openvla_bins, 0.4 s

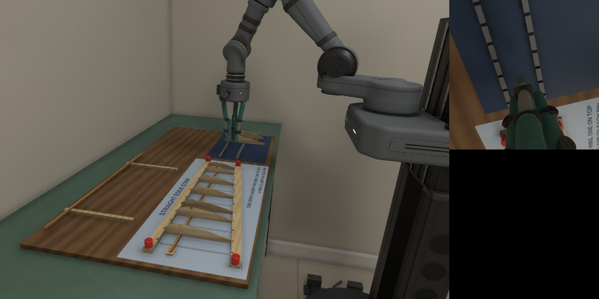R 28 -42 1151, -4 94 33, 95 -7 31, 19. Base. Camera 1224, 4 -94 -34

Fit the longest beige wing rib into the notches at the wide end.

146 106 193 128 128 128 37 128 128 128
